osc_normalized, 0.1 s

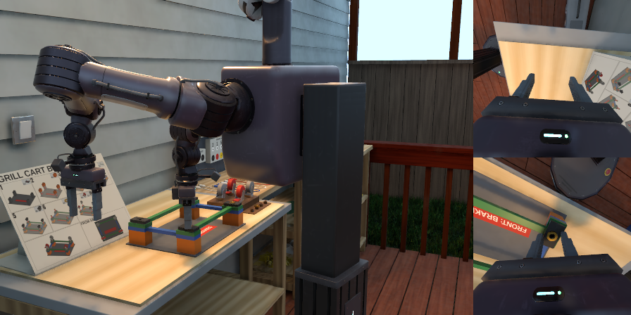R 383 -10 104, 0 -1 -100, -69 73 0, 36. L 444 302 196, 0 0 -100, 97 22 0, 70. Base. Camera -647 1011 564, 63 -76 -18, -77 -63 0

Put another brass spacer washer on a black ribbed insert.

[0.007, -0.023, 0.075, 0.000, 0.000, 0.000, 0.35, 0.000, 0.000, 0.000, 0.000, 0.000, 0.000, -0.28, 0.000, 0.000, 0.000]
